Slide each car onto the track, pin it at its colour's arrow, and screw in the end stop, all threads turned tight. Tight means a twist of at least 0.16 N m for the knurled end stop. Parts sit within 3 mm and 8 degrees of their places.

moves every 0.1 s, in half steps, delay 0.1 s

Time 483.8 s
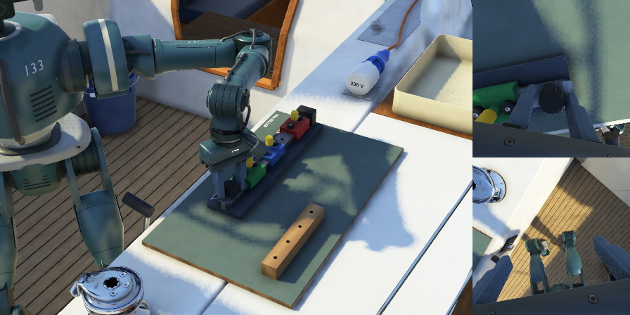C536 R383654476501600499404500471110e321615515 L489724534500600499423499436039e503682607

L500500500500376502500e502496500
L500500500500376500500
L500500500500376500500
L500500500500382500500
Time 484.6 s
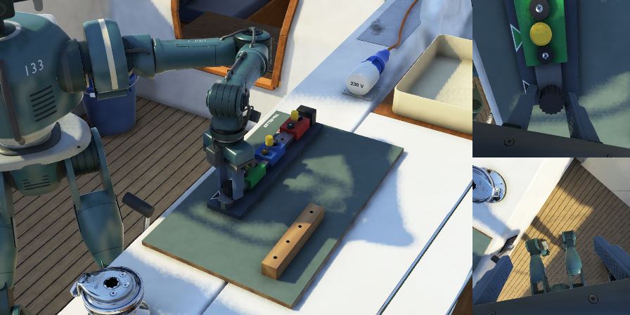C536 R383654476501600499404500471110e321615515 L489724534500600499567499425039e503682607

hold
hold
L500500500500516500482
L500500500500536500500
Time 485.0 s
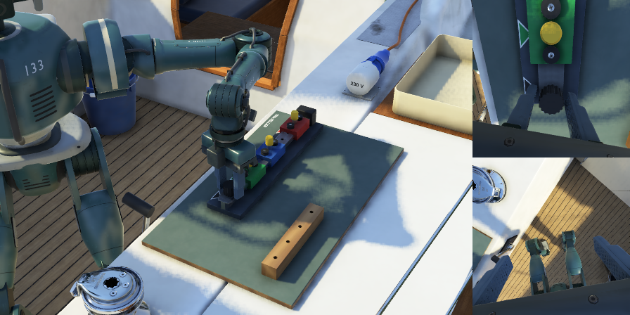C536 R383654476501600499404500471110e321615515 L489724534501600499571499429039e503682607

L500500500500564500500
L500500500500586500500
L500500500500598500500
L500500500500600500500
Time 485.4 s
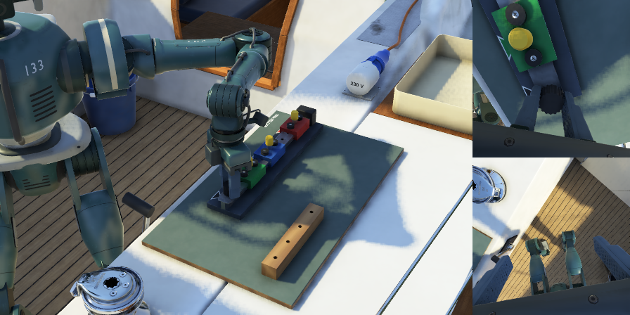C536 R383654476501600499404500471110e321615515 L489725533500600499535499407028e503682607

L500500500501600498490
L500500500501600498500
L500500500500602498500
L500500500500600498500
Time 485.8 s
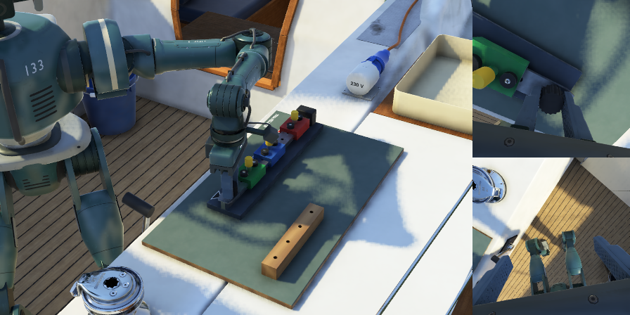C536 R383654476501600499404500471110e321615515 L489725533500600499464499407028e503682607

L500500500500600498500
L500500500500602498500
L500500500500602498500
L500500500500600498500
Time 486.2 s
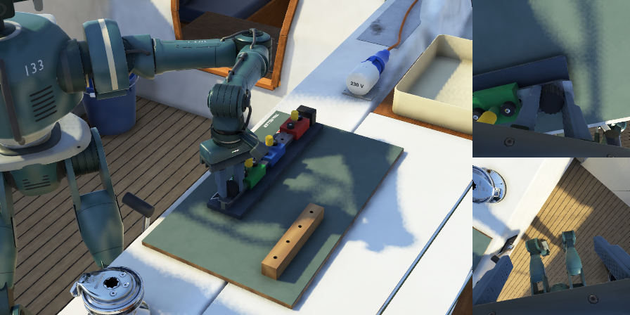C536 R383654476501600499404500471110e321615515 L489725533499600499411499455028e503682606

L500500500499602496500
L500500500499600496500
L500500500499600496500
L500500502500600498500
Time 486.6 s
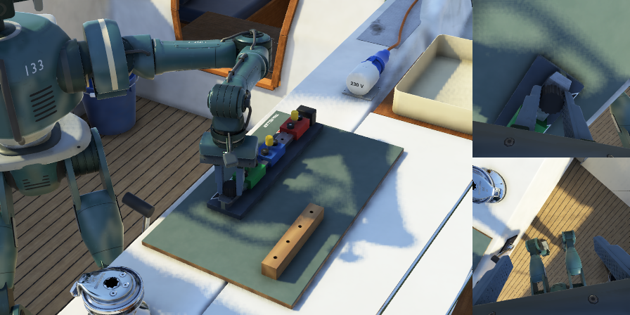C536 R383654476501600499404500471110e321615515 L489725533499600500404499526028e503683606

L500500500498596499500
L500500500497588497500
L500500500498576499500
L500500500498564499500
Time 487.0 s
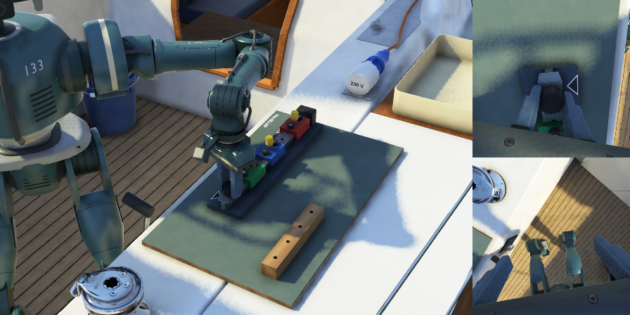C536 R383654476501600499404500471110e321615515 L489725533499600500442500581028e503683606

L500500500498550499500
L500500500498542499500
L500500500498538499500
L500500500498538499500
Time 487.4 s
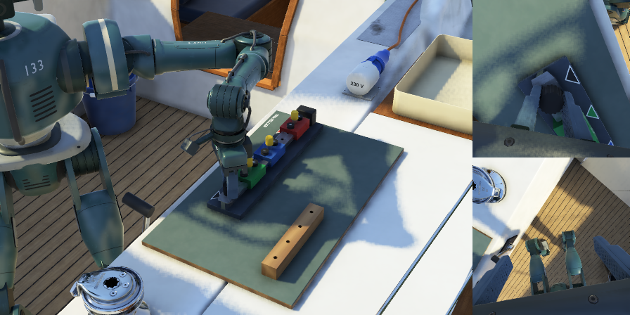C536 R383654476501600499404500471110e321615515 L489725533499600500478500598028e503683606

L500500500498538499500
L500500500498538499500
L500500500498538499500
L500500500498538499500
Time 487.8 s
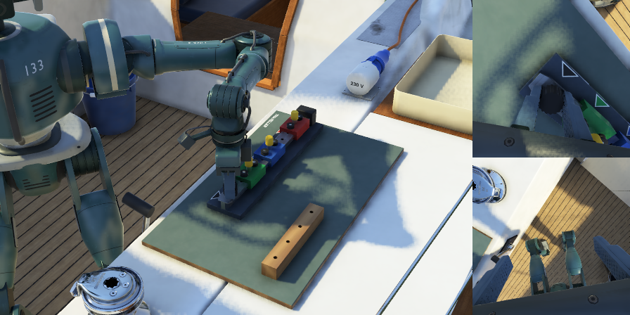C536 R383654476501600499404500471110e321615515 L489725533500600500506500600028e503683606

L500500500498538499500
L500500500498538499500
L500500500498538499500
L500500500498538499500
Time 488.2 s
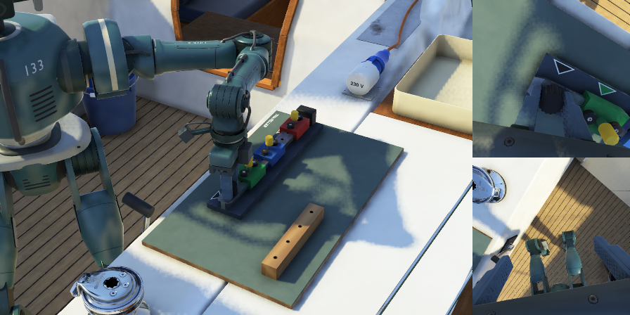C536 R383654476501600499404500471110e321615515 L489725533500600500533500594028e503683606

L500500500498538499500
L500500500498538499500
L500500500498530500500
L500500500500490500500
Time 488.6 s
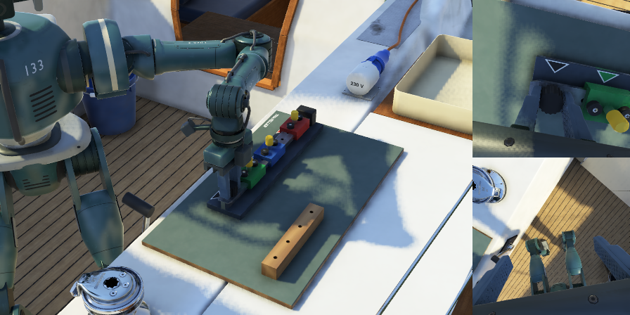C536 R383654476501600499404500471110e321615515 L489725533500600500557500582028e503683606

hold
hold
hold
hold
L500500500500498500516
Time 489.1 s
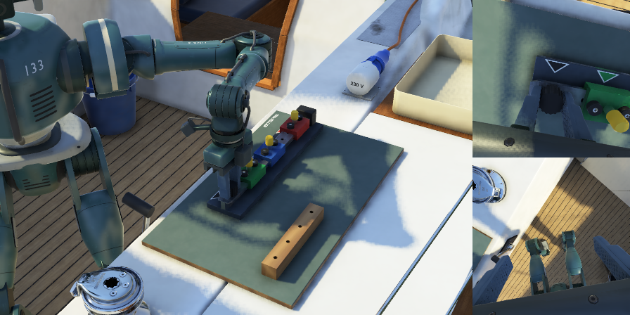C536 R383654476501600499404500471110e321615515 L489725533500600500554500584028e503683606

hold
hold
L500500500500498500500
L500492500
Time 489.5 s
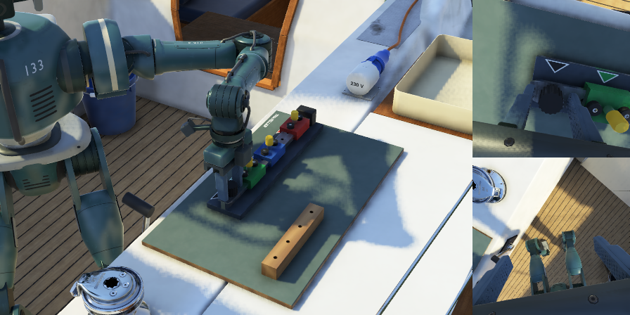C536 R383654476501600499404500471110e321615515 L489725533500600500553500585044e503683606

L500474500
L498452499
L496432499
L491424496498500500526e503512469
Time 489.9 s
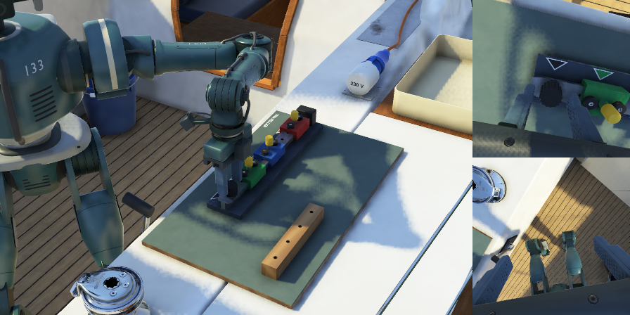C536 R383654476501600499404500471110e321615515 L489719533500600500553500585044e504684604

L482436494e504500462
L473450492e505482470
L472458492e504470474
Re500496500 L469456491e503460479
